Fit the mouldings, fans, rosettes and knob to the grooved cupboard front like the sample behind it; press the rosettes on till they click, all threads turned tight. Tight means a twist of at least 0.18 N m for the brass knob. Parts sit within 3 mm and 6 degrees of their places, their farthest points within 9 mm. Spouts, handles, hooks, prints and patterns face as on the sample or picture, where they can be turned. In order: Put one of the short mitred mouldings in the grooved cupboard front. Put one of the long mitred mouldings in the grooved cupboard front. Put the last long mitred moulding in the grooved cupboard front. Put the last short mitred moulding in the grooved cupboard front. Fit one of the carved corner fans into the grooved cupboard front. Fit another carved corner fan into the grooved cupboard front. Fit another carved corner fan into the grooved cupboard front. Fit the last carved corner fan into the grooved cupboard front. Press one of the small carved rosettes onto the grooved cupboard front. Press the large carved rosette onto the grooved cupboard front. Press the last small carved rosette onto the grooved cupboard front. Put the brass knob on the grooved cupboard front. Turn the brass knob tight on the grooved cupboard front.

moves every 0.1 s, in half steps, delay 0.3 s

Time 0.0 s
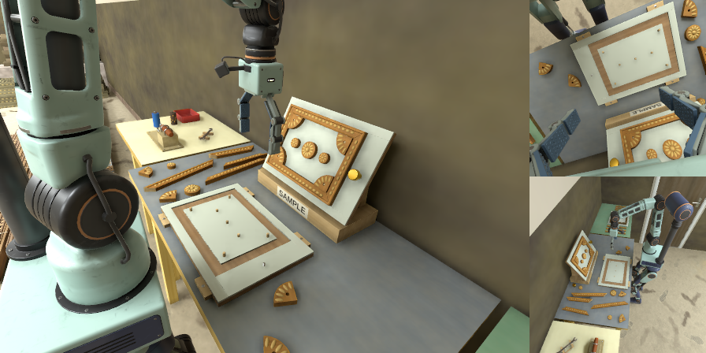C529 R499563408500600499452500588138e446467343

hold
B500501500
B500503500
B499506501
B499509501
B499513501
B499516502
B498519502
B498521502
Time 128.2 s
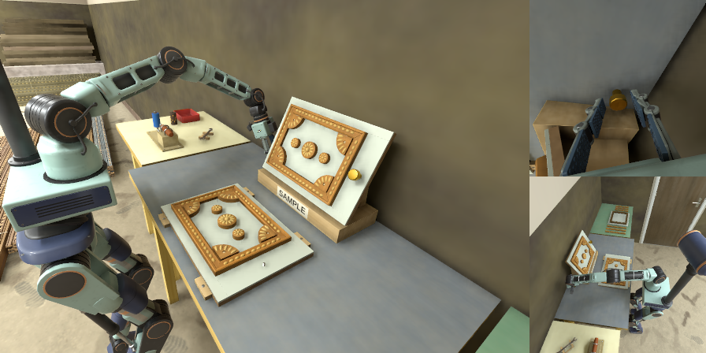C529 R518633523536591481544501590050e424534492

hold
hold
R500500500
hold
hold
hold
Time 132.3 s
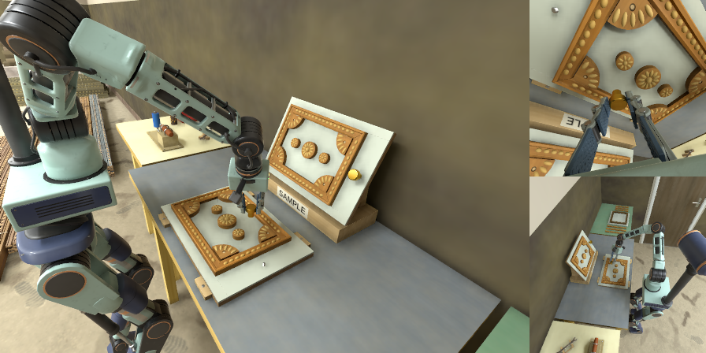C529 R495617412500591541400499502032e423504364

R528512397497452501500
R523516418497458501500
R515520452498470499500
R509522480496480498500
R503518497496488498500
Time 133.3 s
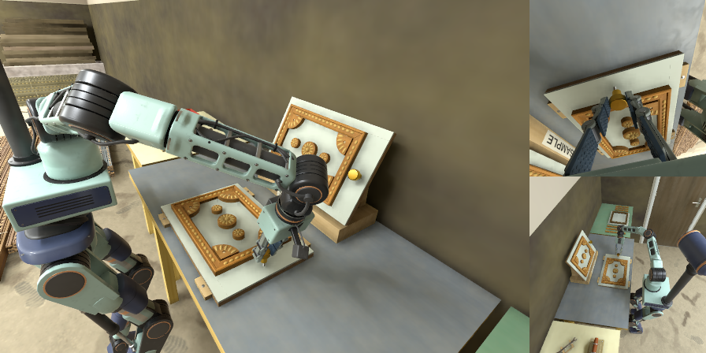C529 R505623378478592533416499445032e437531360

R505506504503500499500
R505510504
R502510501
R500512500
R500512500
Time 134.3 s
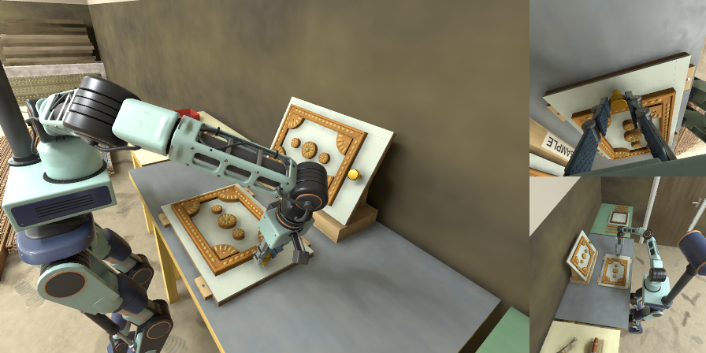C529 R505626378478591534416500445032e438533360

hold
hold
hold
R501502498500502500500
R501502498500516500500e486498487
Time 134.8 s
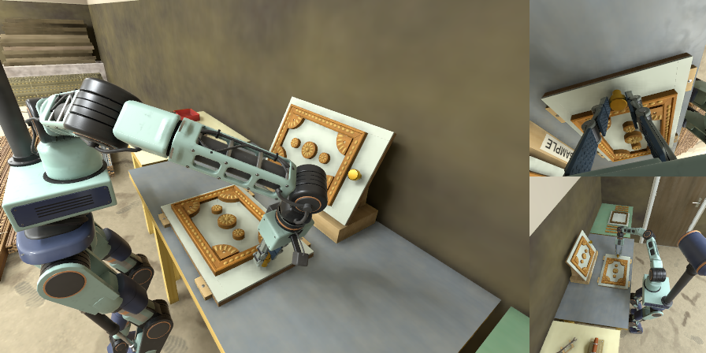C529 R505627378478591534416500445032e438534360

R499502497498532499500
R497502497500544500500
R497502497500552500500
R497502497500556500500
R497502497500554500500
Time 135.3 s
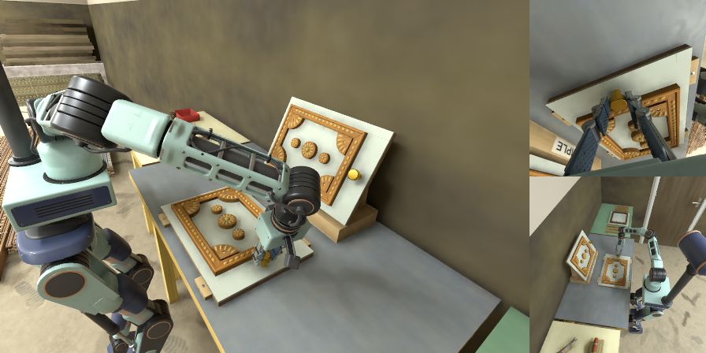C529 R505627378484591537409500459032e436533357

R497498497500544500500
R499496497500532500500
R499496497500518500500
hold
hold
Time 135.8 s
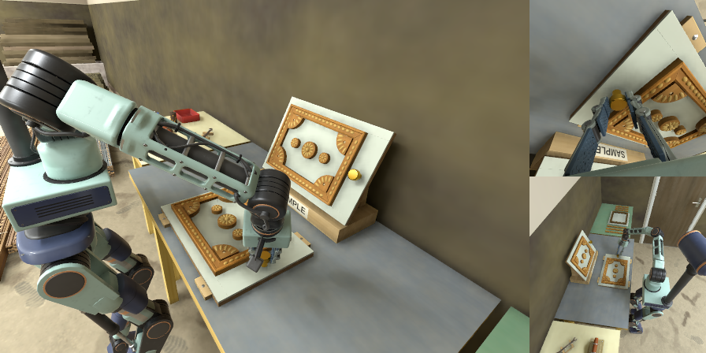C529 R504627378502591541400500504032e425524352

R501496498500500500511
hold
hold
hold
R500502500497498501500
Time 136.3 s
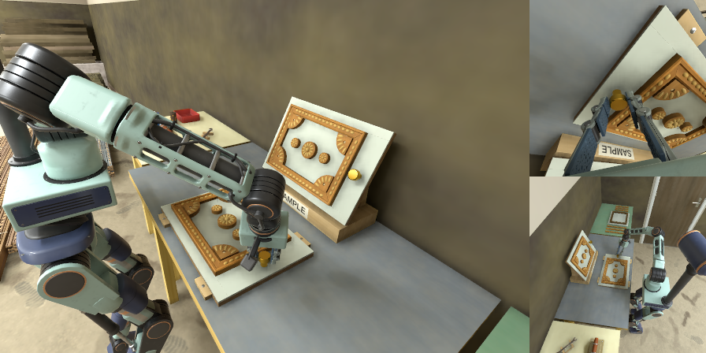C529 R504627378504591541400500509037e424522352

R499500502493486501500e509504504
R499500502489472500500
R500502504484456497500
R500502504477444497500
R500500504476436496500
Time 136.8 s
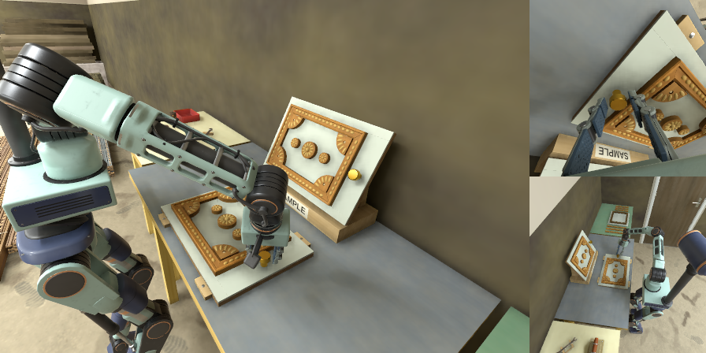C529 R504626378500593538400500502043e424522352

R500500504477436492500
R500500504479436489500
R502498505480438487500
R502500505482446486500
R501500503487454485500
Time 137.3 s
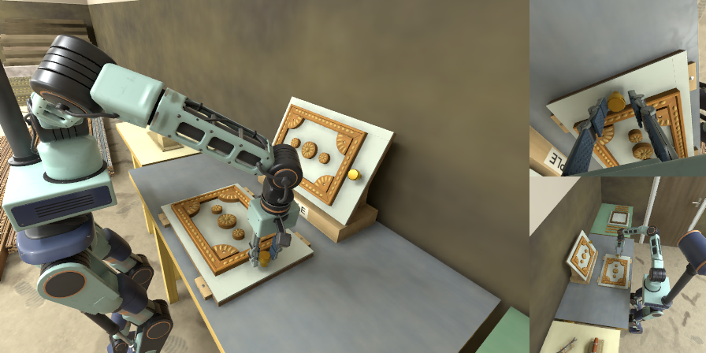C529 R504627379491598516414500449043e431520360

R499500502493468490500
R502500501496480494500e493498495
R502500501
R500500500500498500500
hold
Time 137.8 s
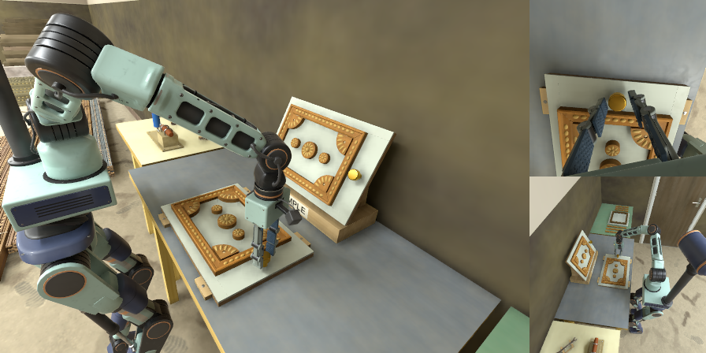C529 R504627380499600501443501418043e430513363

hold
R500500500500512500486
R500500500500528500500
R499500502500560500500
R500500500500590500500
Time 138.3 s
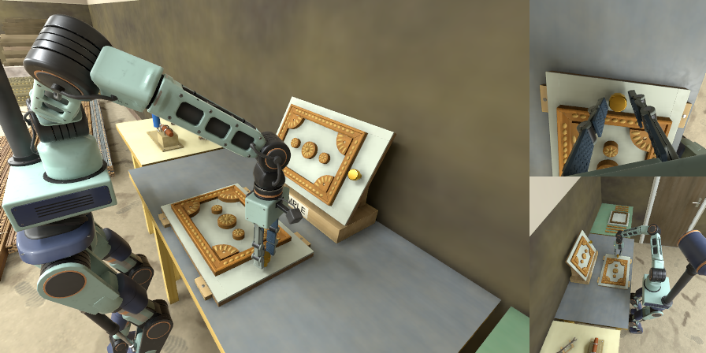C529 R504627380500600501444501417043e430514362

R499500502500604500500e508480526
R499500502500608500500
R501500503500606500496
R501500503500606500500
R501500503500606500500
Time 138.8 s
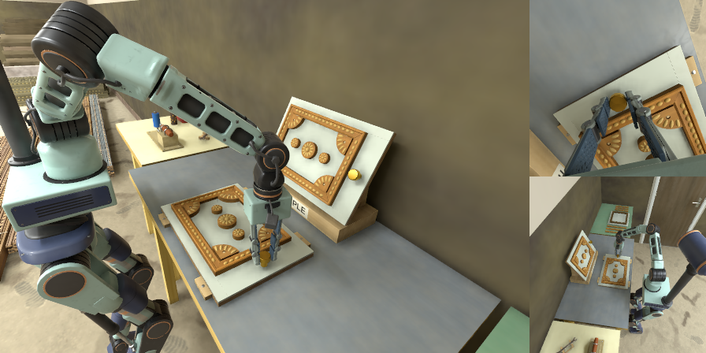C529 R504627380500600501403500475032e431509367

R504500502500606500500e511486529
R504500502500606500500
R504500502502606501500
R505500502500606500500
R505500502500606500500
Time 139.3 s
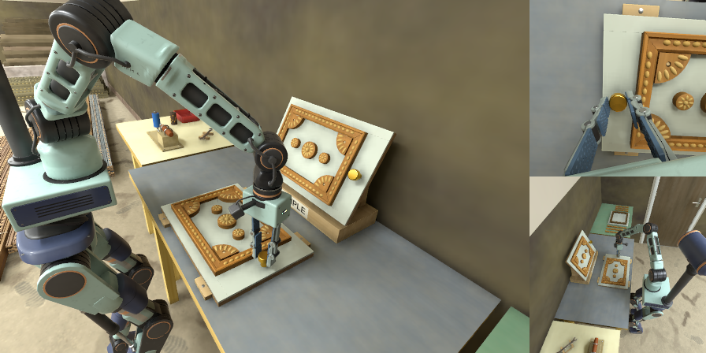C529 R504627380499600500427499568032e434504375

R506500501501606498500
R506500501501606498500e509492530
R506500501501606498500
R506500501501606498500
R504500500498606499500
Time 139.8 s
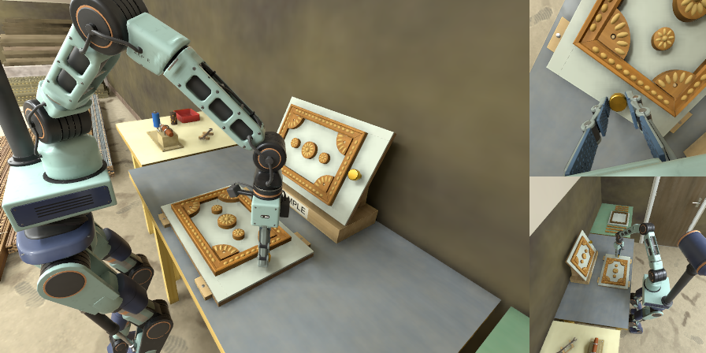C529 R503627380499600501519499598032e437500385

R505500498498606499500e510496531
R505500498500606500500
R505500498500604500500
R503500499498606499500
R503500499497608501500
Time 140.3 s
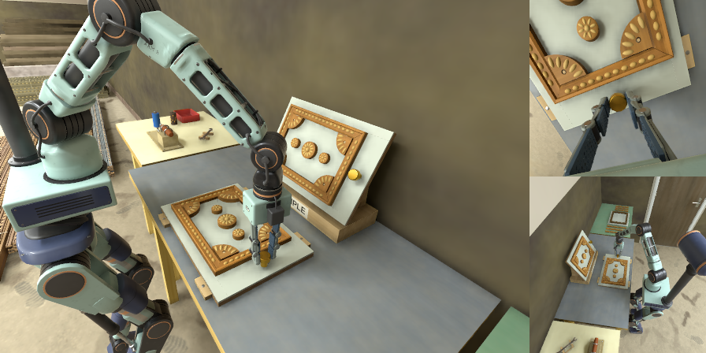C529 R504627380499600501593500537032e439499394

R503500499499606502500
R503500499500606500500
R502500501500606500500e510504531
R500500500499606502500
R500500500501606503500
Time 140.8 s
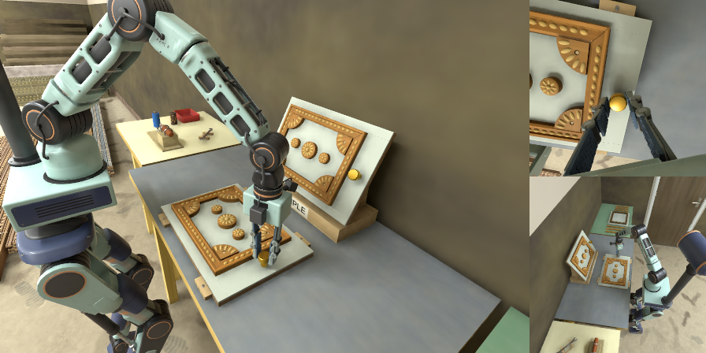C529 R504627380500600501581501442032e442499404

R499500502502600501500
R499500502500562500500
R501500503500520500500
hold
hold
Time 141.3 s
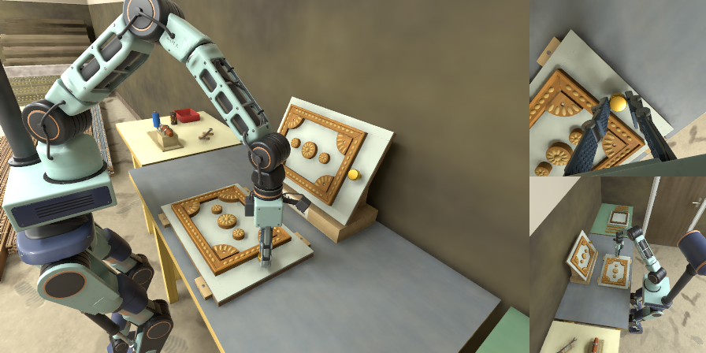C529 R504627379500600501500501400032e445500413

R501500503500488500510
R501500503500470500500
R499502502500438500500
R498502499500408500500e489494465
R498500499500394500500
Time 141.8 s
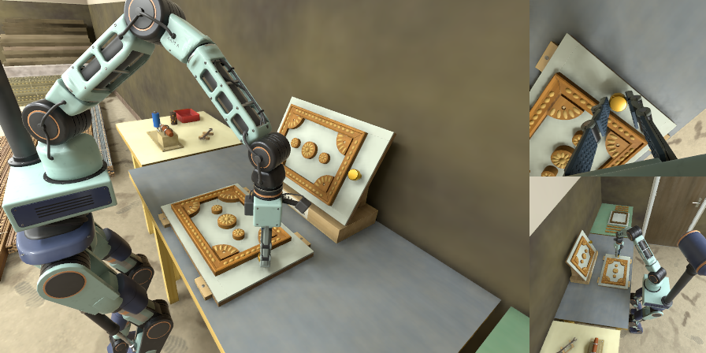C529 R504627380500600501502501400036e445500414

R499498497500394500500
R500500500500394500500
R500500500500394500500e488496462
R501500498499394497500
R501500498501392498500
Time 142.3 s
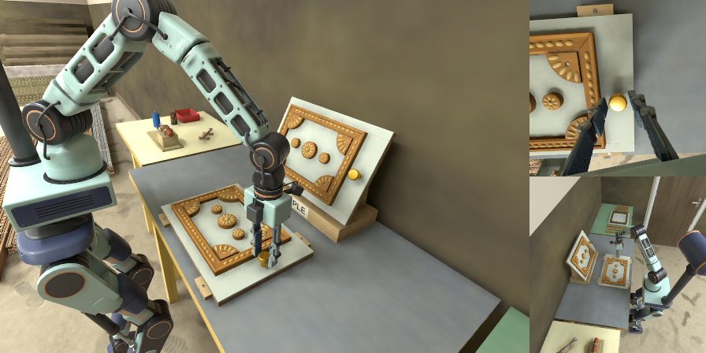C529 R504627380499600501572501430042e443499406

R500500500500394500500
R500500500500394500500
R498500499500394500500e486504461
R498500499500394500500
R500500500500394500500
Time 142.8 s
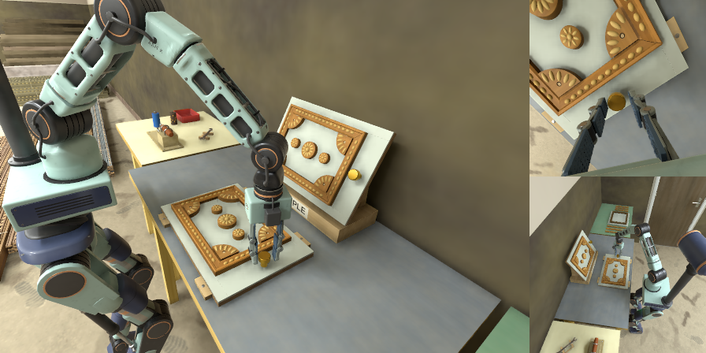C529 R504627380500600501594500534042e440499396

R500500500500394500500
R500502500500392500500
R500502500500394500500e487512459
R500500500500394500500
R499500497500394500500
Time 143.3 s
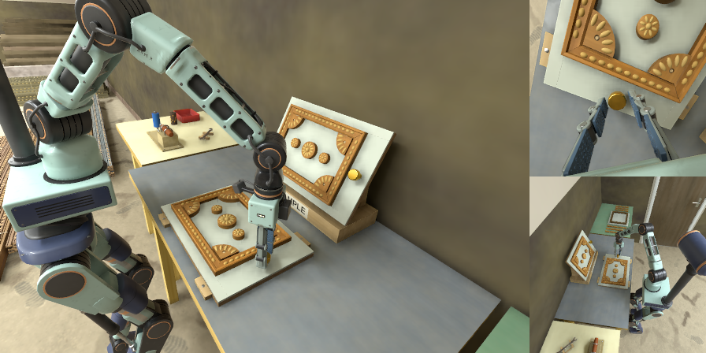C529 R504627380499600501522499598042e437500387

R500500500500394500500
R500500500500394500500
R500500500500394500500
R500500500501394498500e487520464
R500502500500394500500
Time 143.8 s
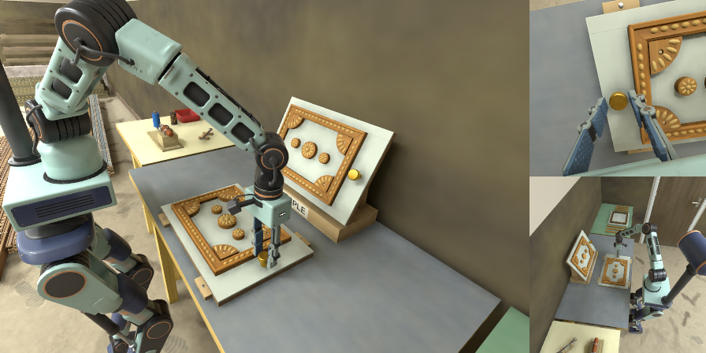C529 R504627380499600501429499570042e435503377

R498502499500394500500
R500500500500392500500
R500500500500392500500e488524467
R500500500500394500500
R501502498500402500500
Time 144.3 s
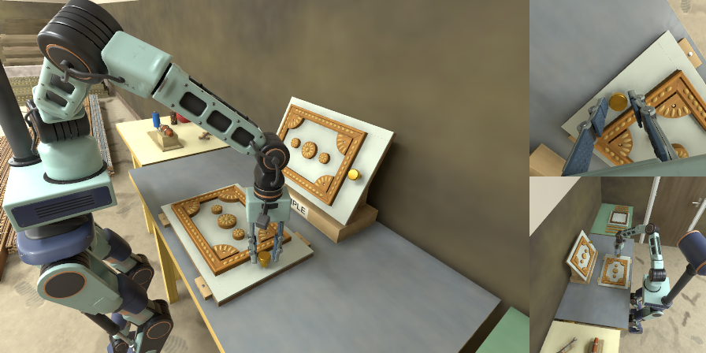C529 R504627380500600501403500477042e432508369

R500500500500440500500
R500500500500478500500
hold
hold
R500500500500514500486
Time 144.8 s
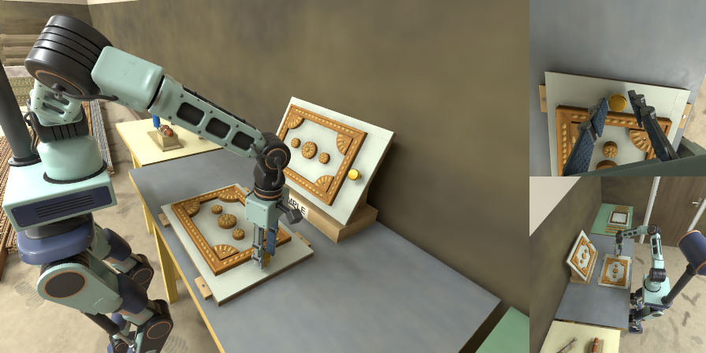C529 R504627380499600501446500416042e430514362

R500500500500530500500
R499500502500560500500e502490510
R500500500500590500500
R500500500500604500500
R500500500500606500495
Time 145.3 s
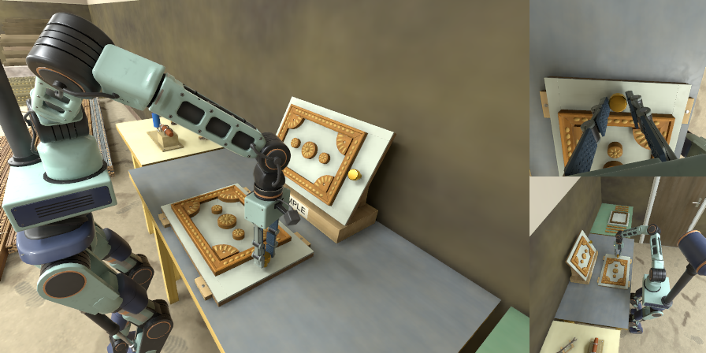C529 R504627380500600501434500425033e430513363

R501500503500606500500
R501500503500602500500e508482527
R502500501500578500500
R504500502500550500500
R504498502500536500500
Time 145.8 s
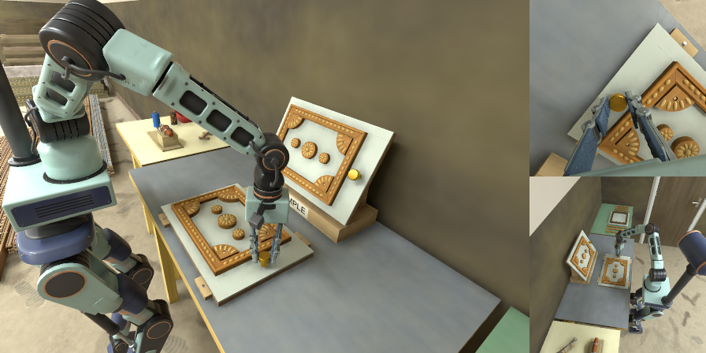C529 R504627380499600501401499512032e432508370

R504498502501536498500
R504498502501534498500
R504498502500538500500
R504498502500564500500
R504500502500592500500
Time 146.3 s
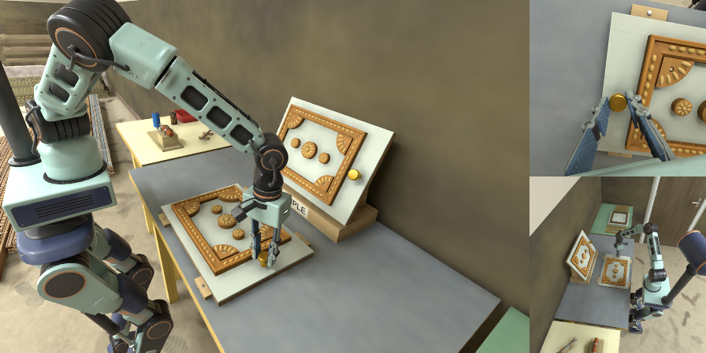C529 R504627380499600501417499556032e433505374

R505498502500604500500e509488528
R505498502500606500500
R506498501498608499500
R506498501499602497500
R506498501499578497500
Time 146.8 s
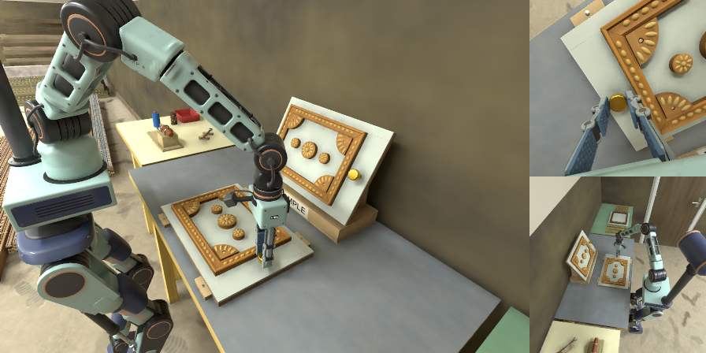C529 R503627380499600501478499597032e435502380

R506498501498550499500
R505498498498536499500
R505498498498534499500
R505498498498536499500
R505498498498540499500
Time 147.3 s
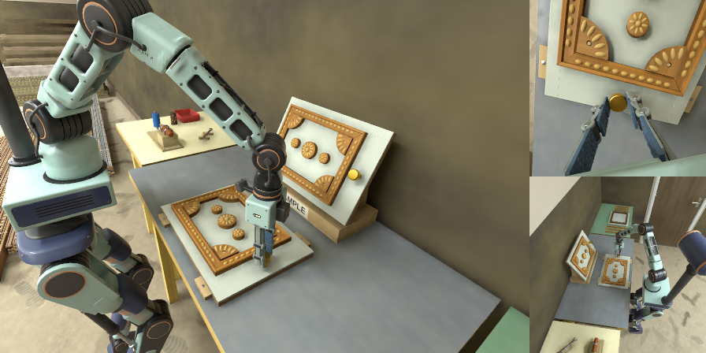C529 R504628380499600501548499588032e438500388

R505498498498564499500e506498516
R505498498498590499500
R505498498500604500500
R505498498500606500500
R503498499497604501500
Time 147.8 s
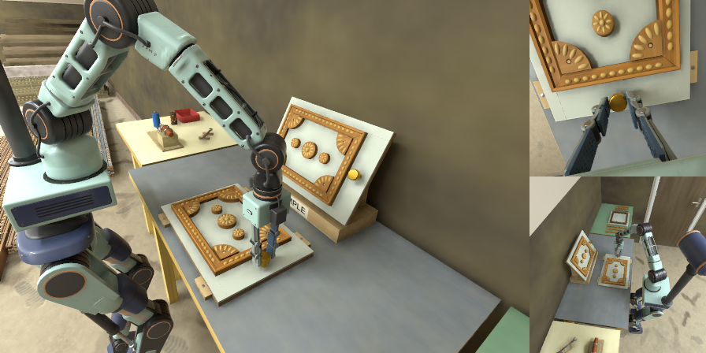C529 R504628380499600501583500555032e439499392

R503498499497602501500
R503498499499578502500
R503498499499550502500
R503498499499536502500
R503498499500534500500e503502503
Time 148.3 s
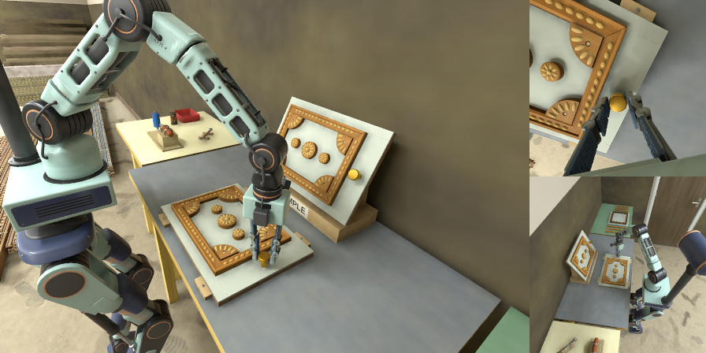C529 R504628380500600501593500463032e442499401

R501498498502536501500
R501498498502540501500
R500498500502564501500
R502500501501590503500
R502500501501604503500
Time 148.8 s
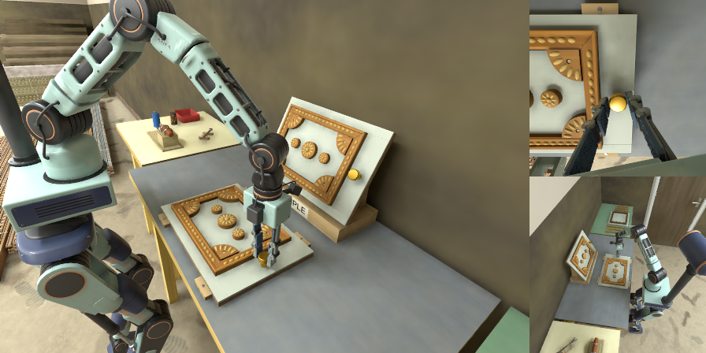C529 R504628380500600501573500432032e443499405

R499500502501598503500
R499500502502562501500
R501498503502522501500
hold
hold
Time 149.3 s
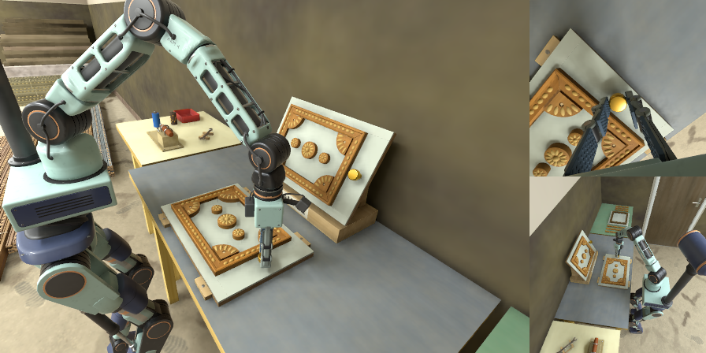C529 R504628379500600500500500400032e446500413

R501498503501488498510
R501498503501470498500
R499498502502438501500e491494470
R496500498500408500500
R499502497500396500500
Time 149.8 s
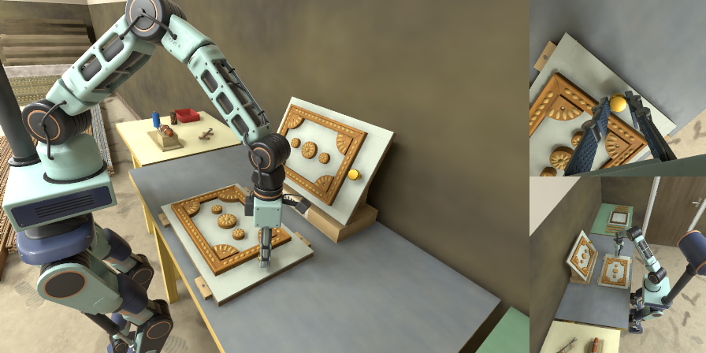C529 R504628380500600500502500400035e446501414

R500502500500394500500
R500500500500394500500
R500498500500394500500
R500500500500394500500e487498459
R500500500501392498500
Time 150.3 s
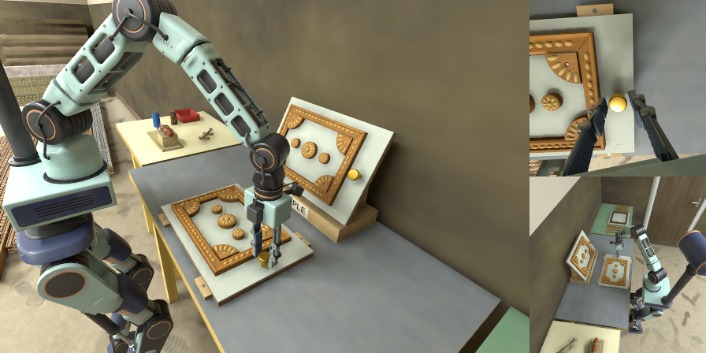C529 R504628380500600501578501438042e443499406

R499500497501394498500
R500500500500394500500
R500500500500394500500
R500500500500392500500
R498500499500394500500e488508462
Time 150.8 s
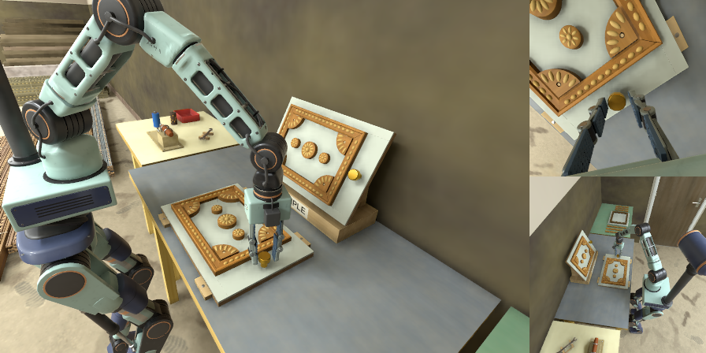C529 R504627380500600501594500533042e440499396

R500502500500396500500
R501502498500394500500
R500500500500392500500
R500500500500394500500e486512463
R500500500500394500500
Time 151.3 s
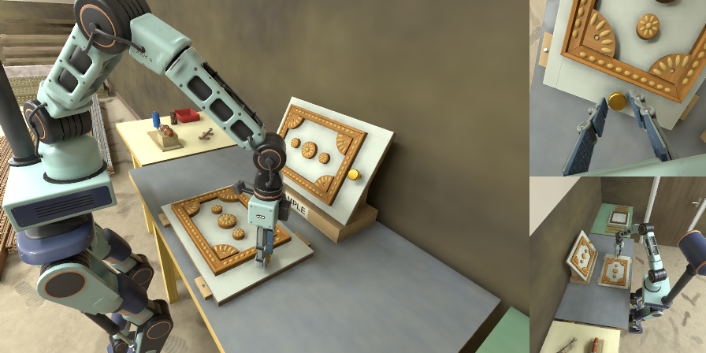C529 R504628380499600501522499598042e437500386

R500500500500396500500
R500500500500394500500
R498502499500394500500e487518464
R501500498501394498500
R500500500500394500500
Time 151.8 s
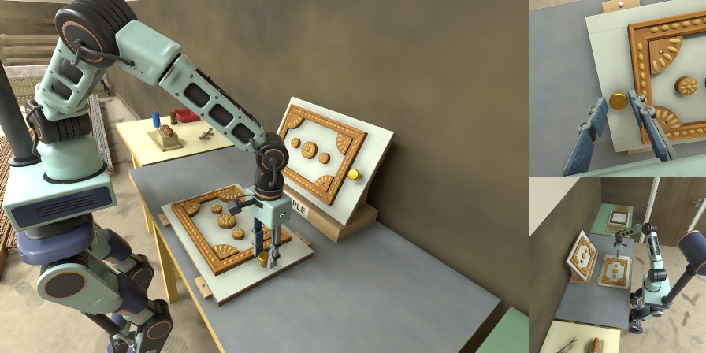C529 R504627380499600501429499570042e435504377

R500500500500392500500
R500502500500394500500e488522467
R500500500500394500500
R498502499500392500500
R500500500500400500500
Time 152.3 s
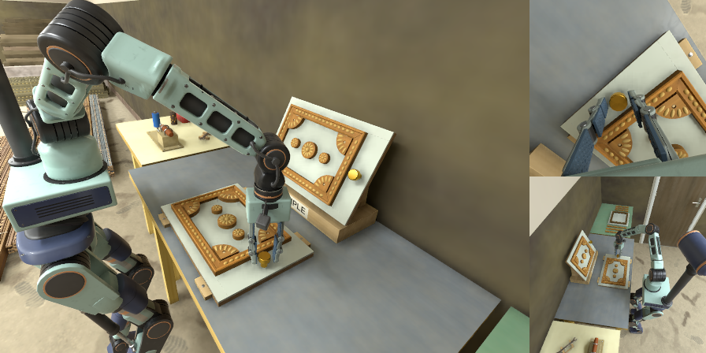C529 R504627380499600501403500478042e432509369

R500500500500438500500e493516482
hold
hold
hold
R500500500500512500486
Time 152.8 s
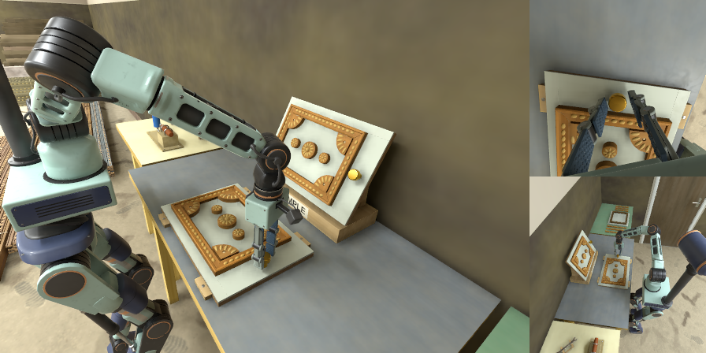C529 R504627380499600501447500415042e430514362

R500500500500528500500
R500500500500560500500
R500500500500590500500
R500500500500606500500
R500500500500602500500e507480525
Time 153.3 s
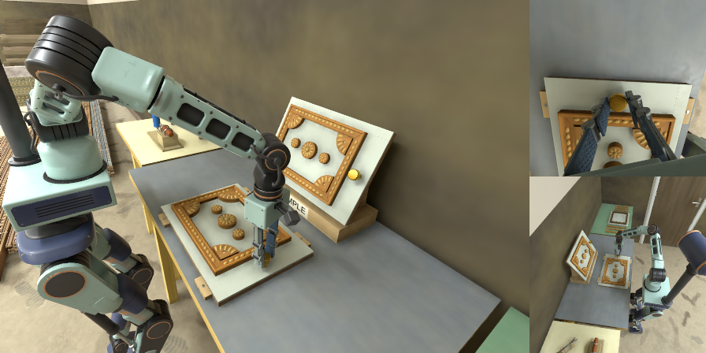C529 R504628380500600501434500425033e430514362

R502500501500576500500
R502500501500552500500
R502500501500538500500
R502500501500534500500
R502500501500534500500
